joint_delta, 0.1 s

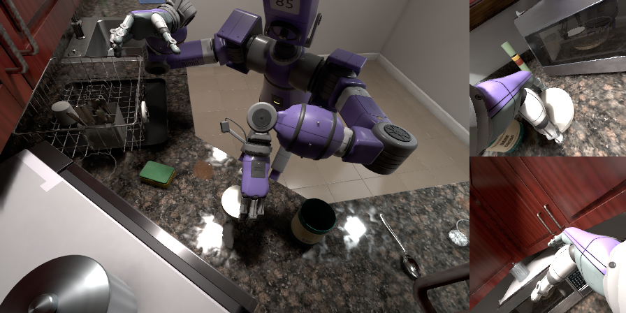R joints 94 52 -16 135 -134 79 -66, 501 -162 410, 63 76 -18, 77 -59 23, 96, tips 15 -12 123, 21 106 124, 4 106 125, -13 107 122. L joints 129 40 -89 112 60 -101 108, 552 141 124, 11 -7 -99, -79 -61 -4, 92, tips 15 10 124, 21 -98 125, 4 -97 125, -12 -90 121. Torso joints 392. Camera 826 252 667, -55 -30 -78, -55 83 7

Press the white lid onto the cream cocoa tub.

R506499499499501504500500 L531597512563529524430485t502448500i499532499m500517499r500504500 T499
